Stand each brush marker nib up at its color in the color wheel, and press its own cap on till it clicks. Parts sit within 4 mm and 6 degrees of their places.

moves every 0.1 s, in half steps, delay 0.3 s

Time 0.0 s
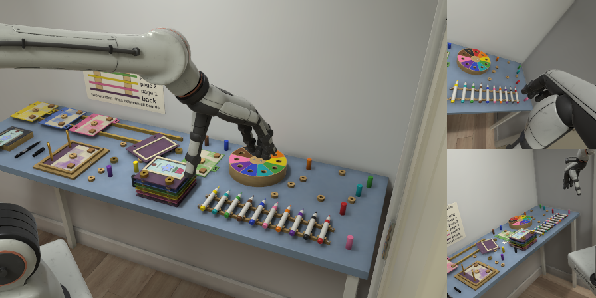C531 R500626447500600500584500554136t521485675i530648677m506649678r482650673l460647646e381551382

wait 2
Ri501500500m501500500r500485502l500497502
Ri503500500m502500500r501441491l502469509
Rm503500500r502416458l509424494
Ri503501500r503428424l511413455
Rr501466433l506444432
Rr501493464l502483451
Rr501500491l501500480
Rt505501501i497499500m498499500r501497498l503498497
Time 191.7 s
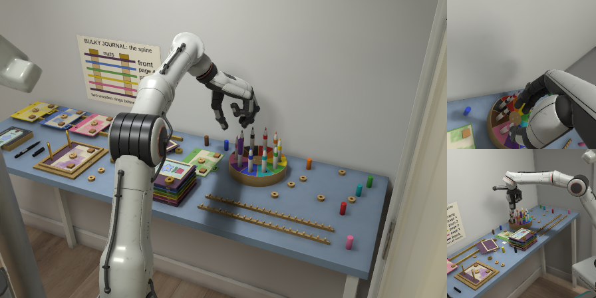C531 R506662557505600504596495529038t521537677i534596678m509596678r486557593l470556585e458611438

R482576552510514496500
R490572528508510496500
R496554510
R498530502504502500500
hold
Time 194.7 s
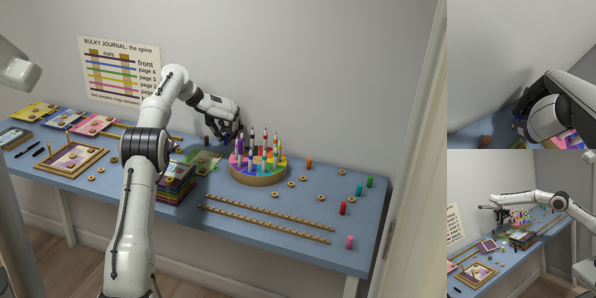C531 R500687582511599513598487516005t521552676i533577678m509578678r486558586l470557578e455630460

R516400456498468500500
R522416440498466500500r499501497l500501497
R528432424498466502500
R534458410498466502500r499502498
R538480402498466502500
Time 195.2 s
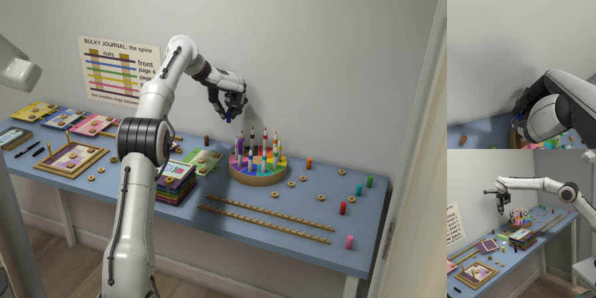C531 R502662574507599513590488541004t521552676i533577678m509578678r486559582l470558574e457618448

R538498398498468502500
R538506398498472500500
R538514402498476500500
R534520412498478502500
R522524440498486502500
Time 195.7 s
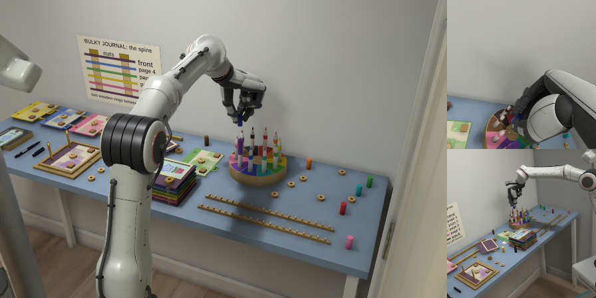C531 R512655550502599512573490568004t521552676i533577678m509578678r485560580l469559573e459602420

R512524468498492500500
R504516488
hold
hold
hold
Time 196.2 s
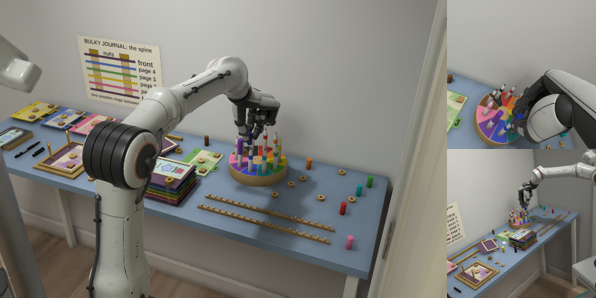C531 R518661534501599511562491578004t521552676i533577678m509578678r485560580l469559573e457598404

hold
R500500500502500500500
R502502502504500500500
R504504502504500500500
R502504500504500500500
R500508498
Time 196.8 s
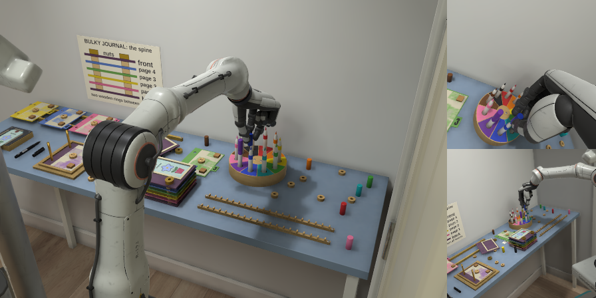C531 R518661534501599511562491578004t521552676i533577678m509578678r485560580l469559573e457598404

R500508498
R500510498
R500510498
R500510496i499493498
R500510496
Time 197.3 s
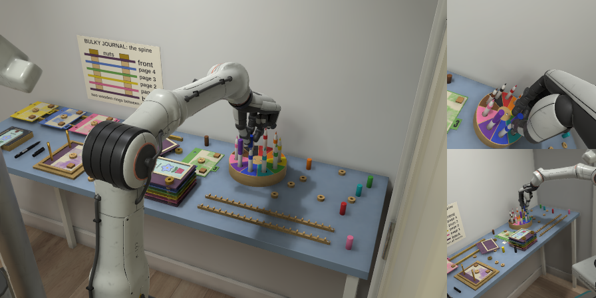C531 R519663535501599513562489578004t521552676i533577678m509578678r485560580l469559573e457598404

R500508498
R500510498
R500510498
R500510498
R500508498
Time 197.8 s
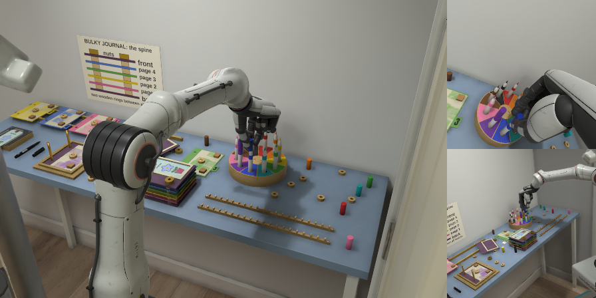C531 R519667535501599513562489578004t521552676i534577678m509578678r485560580l469559573e457598404

R500508498
R500508498
R500510496
R500512496
R500514498
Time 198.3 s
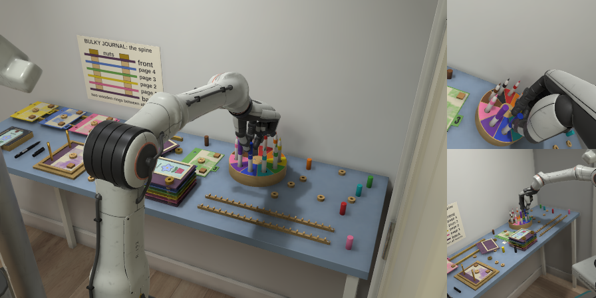C531 R519670535501599513562489578004t521552676i534577678m509578678r485560580l469559573e457598404

R500518498
R500522498
R500498498500500500500
R500498498
hold
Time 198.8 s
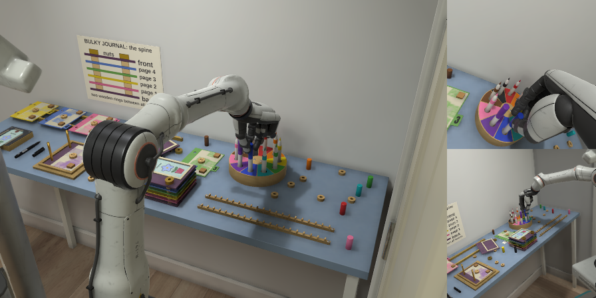C531 R519671535501599514562488578004t521552676i534577678m509578678r485560580l469559573e457598404

hold
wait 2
R500500498498500502500t501513496m500493497
R500498496t500505499i499497499m500497499
R500498496t500499500i500501500m500501500
Rt500499500
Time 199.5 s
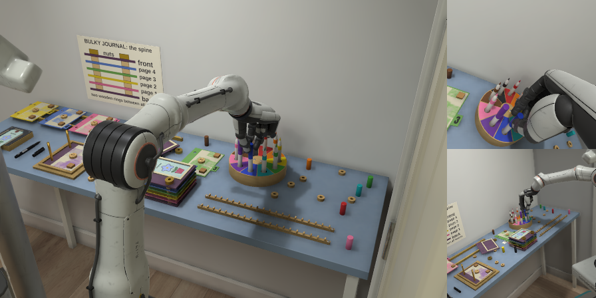C531 R519671535501599514562488578004t521552676i534577678m509578678r485560580l469559573e457598404

R500498498t500499500i500502500m500502500
Rt500498500i500502500m500502500
Rt500496500i500505500m500505500r500500501l500500501
Rt500490500i500512499m500512500r501497504l500500504
Rt500486500i499517500m500516500r500497509l500499505
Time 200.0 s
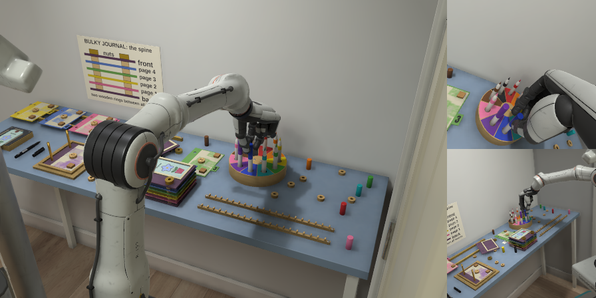C531 R519670535500599513562490578008t521550677i534579679m509580678r485560580l469559573e457598404

Rt500490500i499513500m500511500r500499506l501497508
Rt500496500r500499504l501498505
Rr500500503
Rl501500502
Rr500500503l501500502
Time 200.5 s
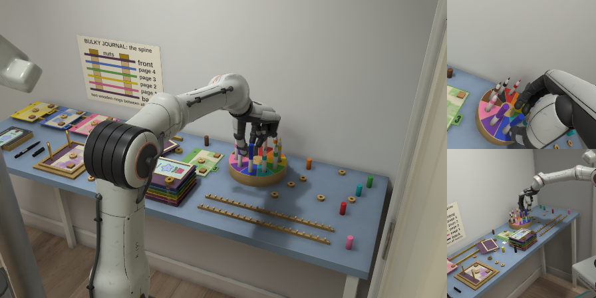C531 R519670535500599513562490578038t521536677i533596678m509596678r486558587l469557580e457598404

Rr500500503l500500502
Rr500500503l500499502
Rr500500503
R500492498l501499501
R500482498
R508472492500502500500
R522464484
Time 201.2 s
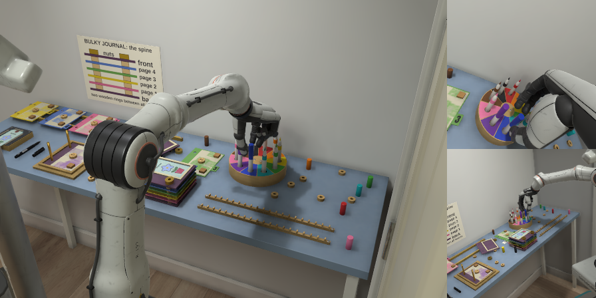C531 R519670535500599513562489578038t521537677i533596678m509596678r486557593l469556584e457598404

R546472470498504500500
R570496454496508500500
R586516444494510502500
R590522440494510502500
R590522442494512500500
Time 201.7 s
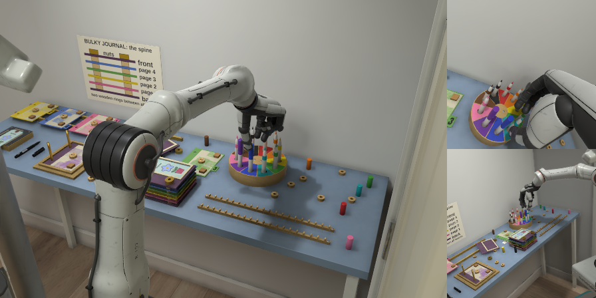C531 R524664532501599513563490577038t521537677i533596678m509596678r486557594l470555584e457598403

R588522442494512500500
R586524442492512500500
R588524442492514500500
R588524444492514500500
R588524442492512498500
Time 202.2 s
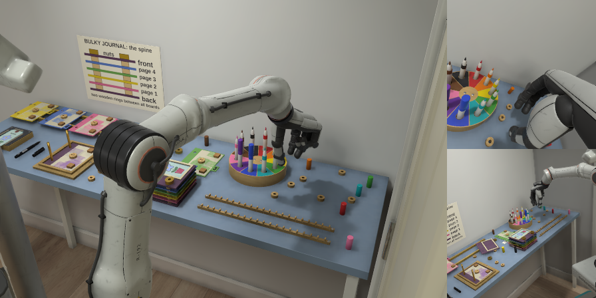C531 R547670516500600508571495570038t521537677i533596678m509596678r486557594l470555584e462599405

R586524444494510498500
R582526446494510498500
R568524456496508498500
R542520470496504498500
R520512484498502498500
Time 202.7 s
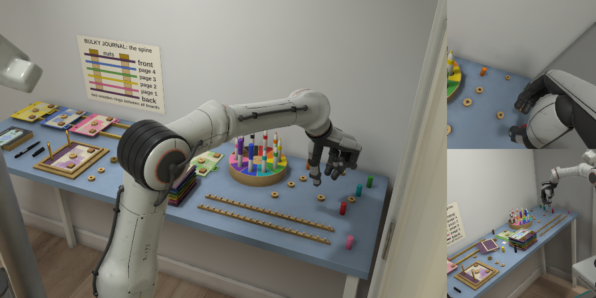C531 R571677501499600501578500562038t521537677i533596678m509596678r486557594l470555584e471601408

R506506494
hold
hold
hold
hold
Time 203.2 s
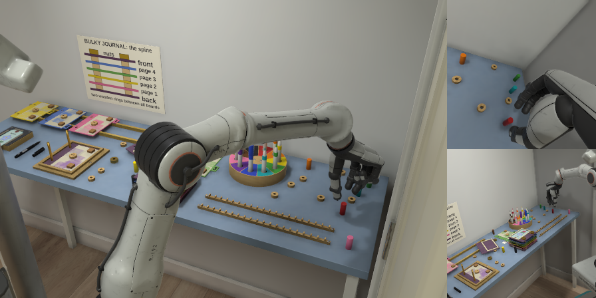C531 R582682494499600499581502559038t521537677i533596678m509596678r486557594l470555584e476603410

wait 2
R498496500
hold
R498498498
hold
R498500498t500503500i500496500m500497500
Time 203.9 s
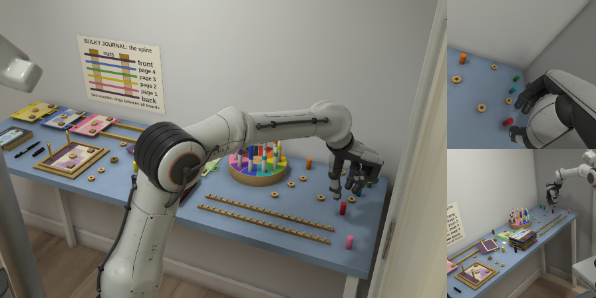C531 R582682494499600499581501559038t521537677i533596678m509596678r486557594l470555584e476603410

R500508500t500505500i500494500m500494500
R500520500t500505500
R500532500502500500500t500505500i500494500m500494500
R500536500t500504500i500494500m500494500
R500538498t500504500i500494500m500494500
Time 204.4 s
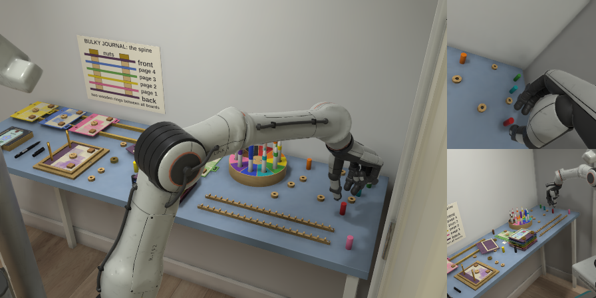C531 R582683494499600498581501559031t521540677i533592678m509592678r486557594l470555584e476603410

R498532498t500505500i500494500m500494500
R498522496t500505500i500494500m500494500
R498512498t500505500i500494500m500494500
Rt500505500i500494500m500494500
Rt500505500i500493500m500494500
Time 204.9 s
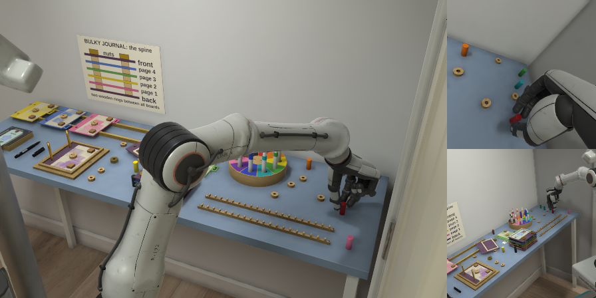C531 R582693494499600499581501559015t521547677i533583678m509583678r486557594l470555584e478604411

Rt500503499i500497499m500498499
Rt501509496i499496497m500497497r500500497l500500498
Rt502516495i498495497m499495496r500500496l501500496
R500490498t502516495i498494497m499494497r500500496l501501496
R498476500i498492497r500500496l501501496
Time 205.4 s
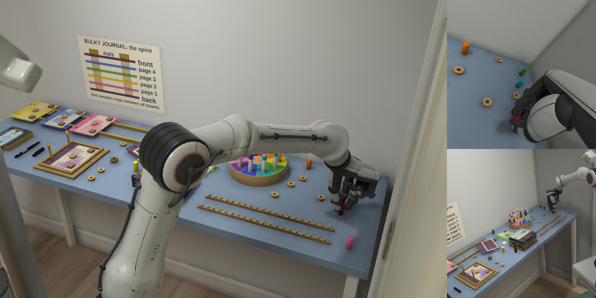C531 R582694494499600499581501559007t521549677i534577679m509578679r486557594l470555584e478604411

R492456508t501513496r500500496l501501496
R486442518500498498500m500493497r500501496
R474434536r500501496l500501497
R460434554t501511497i498493498m500495498r500501496l500501497
R450440568500500500500r499501496l500501497
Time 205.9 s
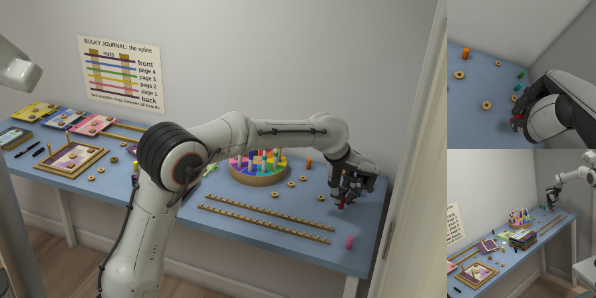C531 R581688496500600500581501559004t522553676i534578678m508578678r486557587l470557578e477603411

R444450576t501513496i498492497m500494497r499501496l500501497
R442460578502500498500r499501497
R442466580r500502498l500501498
R442468580
R440468580
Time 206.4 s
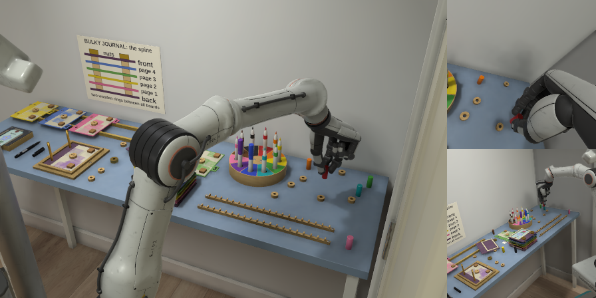C531 R569673513501600499580500559005t522552676i533578678m509578678r486558581l469558574e474603414

R440466578502500500500r499502499
R442466578
R444466580502500498500
R442468580
R440470580
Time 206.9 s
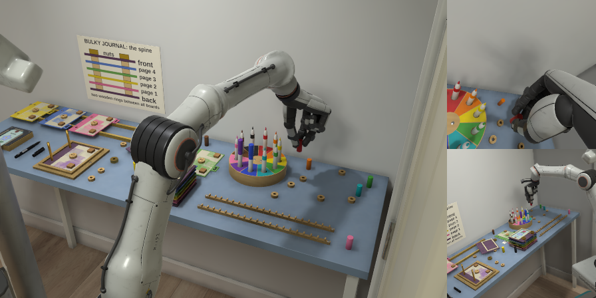C531 R554664535502600500581498559004t522552676i533578678m509577678r486561580l469559572e472606423

R440474580
R442488578
R448504570
R468520544
R486526518502498498500
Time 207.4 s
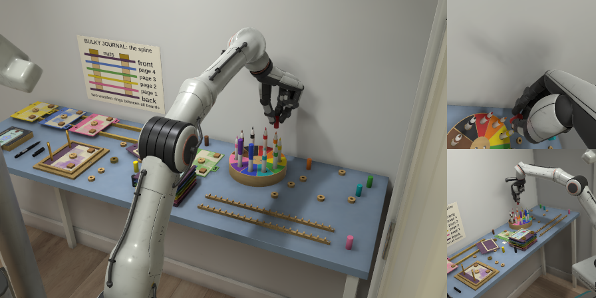C531 R538657557503600500581498559004t522552676i533578678m509577678r485561579l469559572e472613438

R498516502
hold
R500498496
R500498496
R502498496502502502500
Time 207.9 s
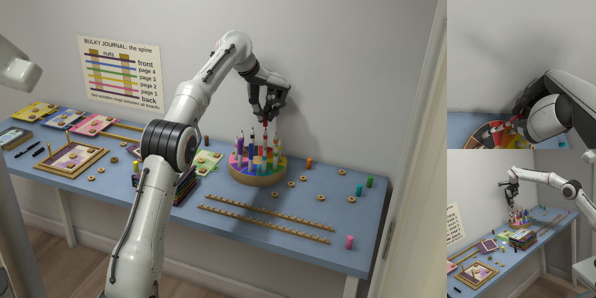C531 R532661566504600501580497559004t522552676i533578678m509577678r485561579l469559572e471619446

R504500496500502504500
R508504496500500506500
R506506496
R504508496
R500508496
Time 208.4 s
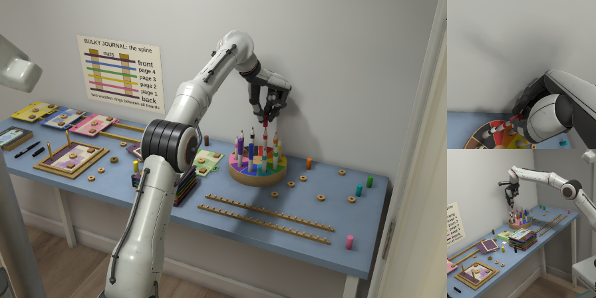C531 R532662565502600501581498559004t522552676i533578678m509577678r485561579l469559572e471619445

R500510496
R500510498
R498510498
R498508498
R500508496
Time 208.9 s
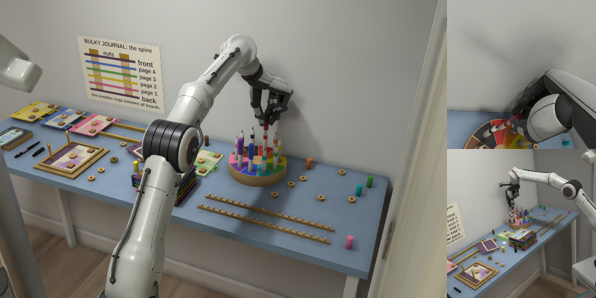C531 R533665565500600501581499559004t522552676i533578678m509577678r485561579l469559572e472619445

R500508496t500514495
R500510496
R500508498
R500508498
R500508498
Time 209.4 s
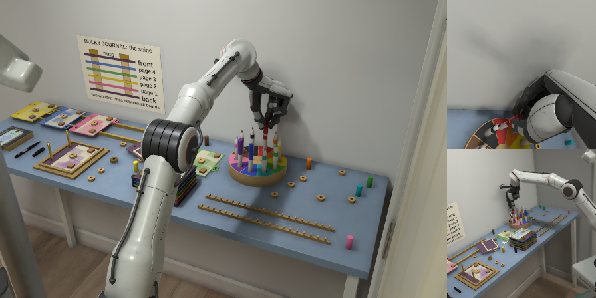C531 R533668565500600501581499559004t522552676i533578678m509578678r485561579l469559572e472618445

R500510496
R498512496
R498514498
R500520498
R500522496498500502500
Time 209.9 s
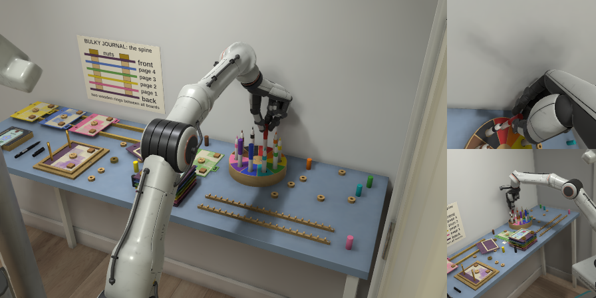C531 R533670565501600502581499559004t521552676i533578678m509577677r485561579l469559572e471618444

R500498498500500500500
R500498498
hold
R500500496
R500500496498500502500
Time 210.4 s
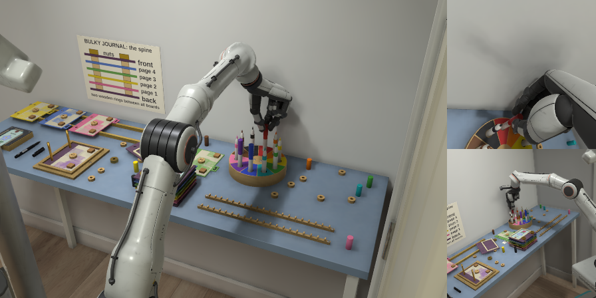C531 R533670566501600502581498559004t521552676i533578678m509577677r485561579l469559572e471617444

hold
Rt500511497i499494498m500496498
Rt500504499i500498499m500498499
R500498496t500499500i500501500m500501500
Rt500499500m500501500
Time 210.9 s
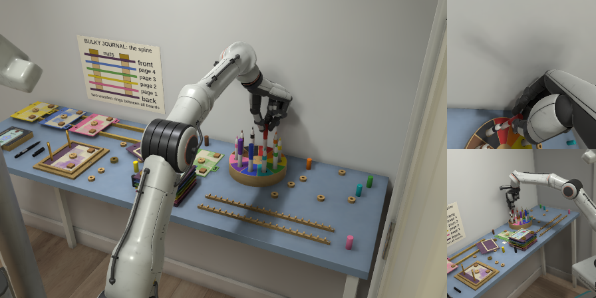C531 R533670565500600501581499559005t521552676i534578678m509578677r485561579l469559572e471618444

Rt500498500i499502500m500502500
R500498498t500498500i500502500m500503500
Rt500495500i500507500m500507500r500499501l500499501
Rt500489500i500514500m500515500r500498506l501498505
Rt500488500i500515500m500515500r500498505l500498505
Rt500492500i500510500r500498509l501498508
Rr500500506l501499505
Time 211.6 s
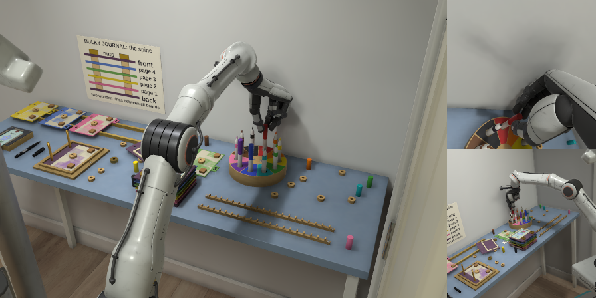C531 R533670565500600501581499559016t521547676i534584678m509583677r485560580l469559573e472618444

R500496496r500500505l501500504
Rr500500503l501500502
Rr500500503l501500502
Rr500499502l501500502
Rr500499502l500500502
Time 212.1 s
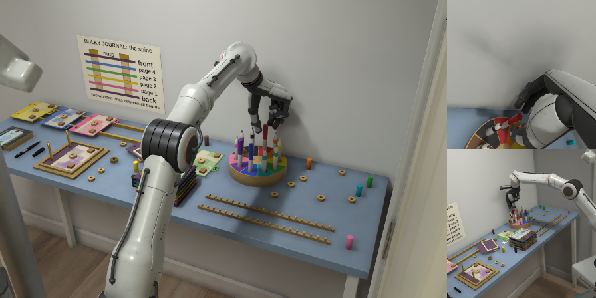C531 R533670565500600501581499559038t521537676i534596678m509597677r486559590l469556581e472618444

Rl500499502
hold
R500496496
R500486498l501500500
R498474498
R492454498500502502500
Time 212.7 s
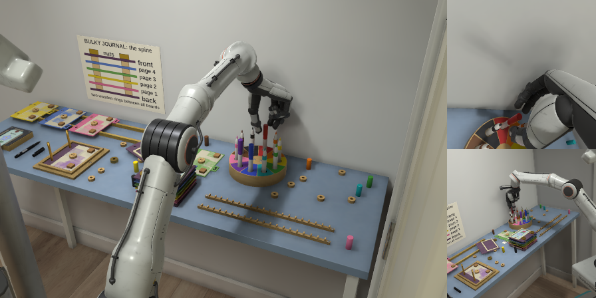C531 R533670565500600501581499559038t521537676i534596678m509597677r486557593l469555585e472618444

R478444498502504502500
R444462496504506502500
R410492496504510504500
R394518502506512504500
R398530510506512504500
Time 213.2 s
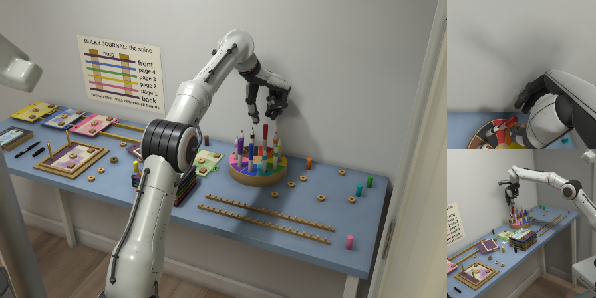C531 R529660565499600502582499557038t521537676i534597678m509597677r486557594l470555585e471618445

R404536524506514506500
R410536540506514506500
R418536556506514506500
R426536566506512506500
R436542566506510506500
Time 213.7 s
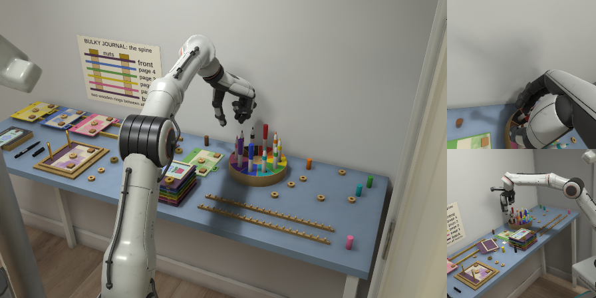C531 R502667570496600509588500547038t521537676i534597678m509597677r486557594l470555585e461613441

R446544558506508504500
R462540540506506502500
R482532518504504502500
R496516502
hold
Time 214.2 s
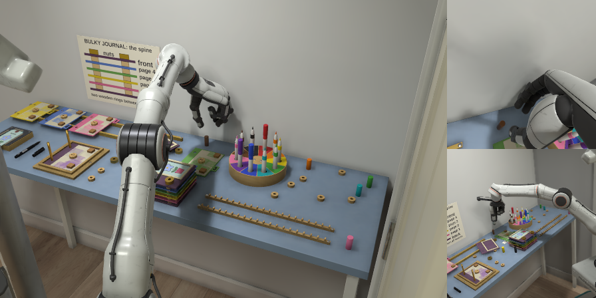C531 R485678587493599514593501538038t521537676i534597678m509597677r486557594l470555585e455626456

R500496498
hold
hold
R500508500t500502500i500498500m500498500
R498522502t500504500i500495500m500496500
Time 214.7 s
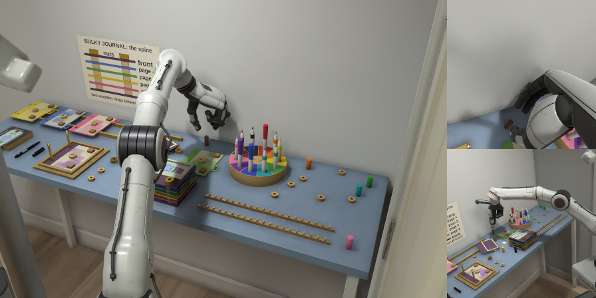C531 R483682588493599515593501537038t521537676i534597678m509597677r486557594l470555585e454628458

R496536504
R496538504t500503500i500495500m500496500
R498536500t500503500i500495500m500496500
R498530498502498498500t500503500i500495500m500496500
R498520496t500503500i500495500m500496500
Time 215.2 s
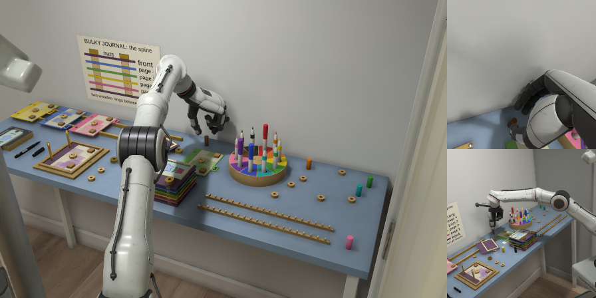C531 R483688589493599515593501536031t521541676i534592678m509593677r486557594l470555585e454629459

R498512496t500503500i500495500m500496500
Rt500503500i500495500m500496500
R500498498t500503500i500495500m500496500
Rt500503500i500495500m500496500
Rt500504500i500495500m500496500
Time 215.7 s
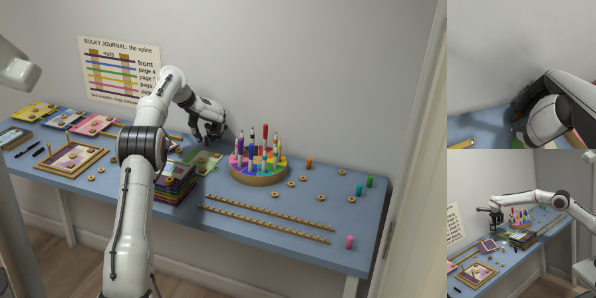C531 R482695590493599516593500537020t521545676i534584678m509587677r486557594l470555585e454628458

Ri500495500m500496500
Rt500504501i500494500m500496501
Rt500499500i500499499m500496500
Rm500495500
Rt500504499i499497499m500499499
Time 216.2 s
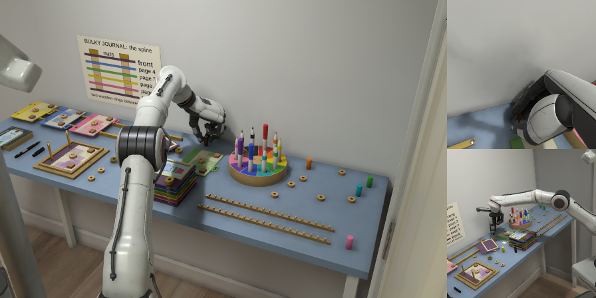C531 R483694590493599516593500537009t522549676i534578679m509581678r486557594l470555585e454628459

Rt501511498i499494499m500498499r500500498l500500498
Rt501515496i498492498m500497498r500500496l501500496
Rr500500496l501501496
Rt501512497m499495498r500500496l501501496
R500492498r500500496l501501496
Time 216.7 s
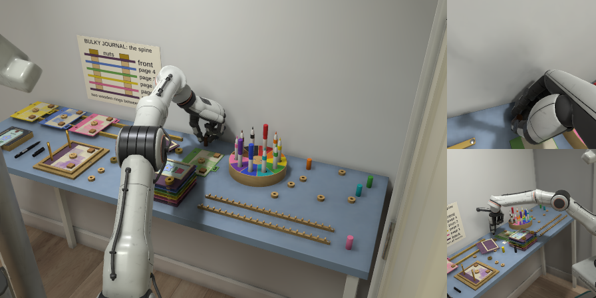C531 R482694590493599516593500537006t521550677i534575678m509579678r486557593l470555584e454628459

R502484496r500501496
R510470488t502511497r500501496l500501497
R522456478498502500500r500501496l500501497
R536444464498502498500
R548440452498500498500t502512496m500494497r500501496l500501497
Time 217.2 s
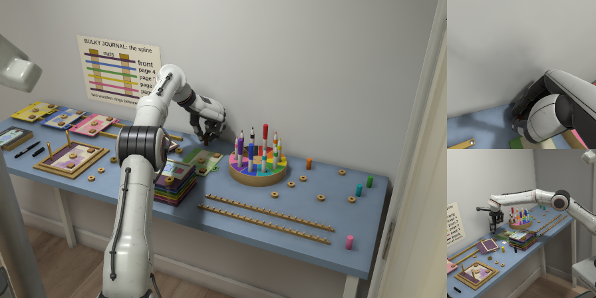C531 R483693589493599516593500537005t521551677i534575678m508579678r486557586l470557578e454628458

R554436444496500498500i499493498
R558434442494500496500t502513496r499502498l500501498
R556436444494500496500i498492497m500493497r499502498l500501499
R558438442496500496500t502515496i497492497
R558440442496500496500r500502499
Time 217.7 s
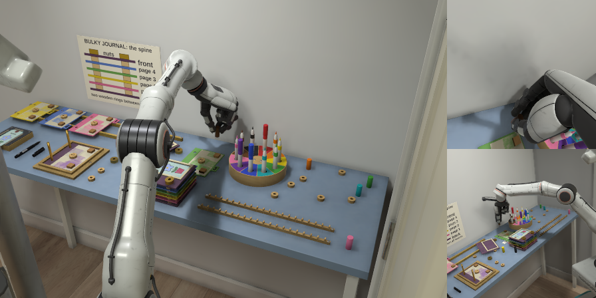C531 R495678578495599513593500537004t521552676i534575678m509579678r486559581l469558573e457620450

R556442442496500496500t501513496i498493498m499494497
R544458454t501514496i498492497m499493497
R528478470498502498500t502515495
R514494484
hold
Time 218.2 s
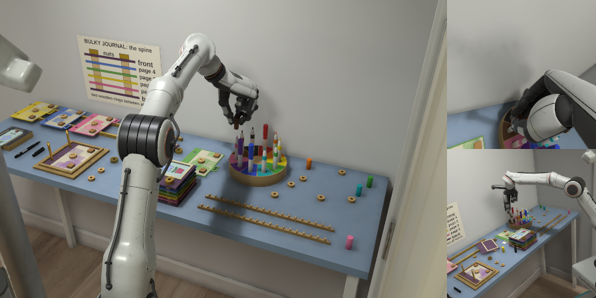C531 R510662564498599511593498537004t521552677i534574679m509579678r486561580l469559573e461612440

hold
R500498498
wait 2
R500498498
R500502500500500498500
R500506502
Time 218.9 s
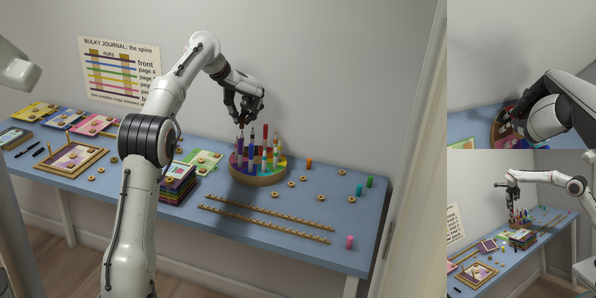C531 R513661561499600510593497536003t521552677i534574678m508579678r486561580l469559573e461611437

R500510500
R500510498
R500508496t501514496i498491497
R498508496
R500510498
R500510498t501512496i498493497
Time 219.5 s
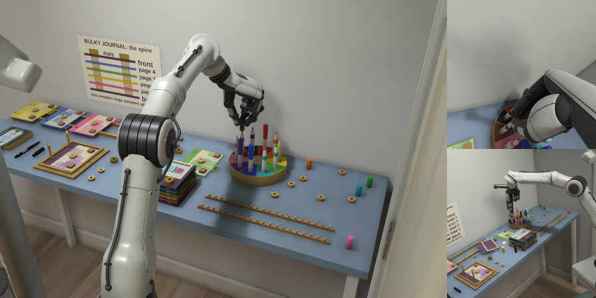C531 R513663562500600509593497536003t521552677i534574678m508579678r486561580l469559573e461611438

R500510496t501509497i498495497m500495497
R500508496
R500508498t501510497i498495498
R500508498m500495498
R500510498
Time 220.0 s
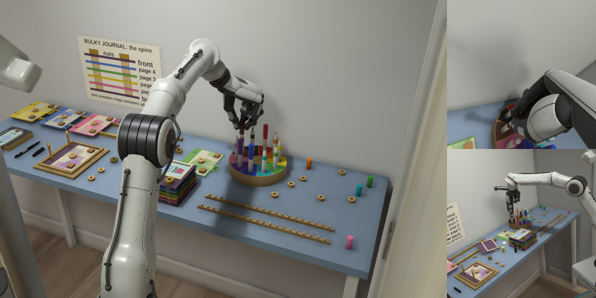C531 R513666561500600509593497536003t521552677i534573678m508579678r486561580l469559573e461611437

R500508496
R500508496
R498508498
R498510498
R500514498t501512496i498493497m500494497
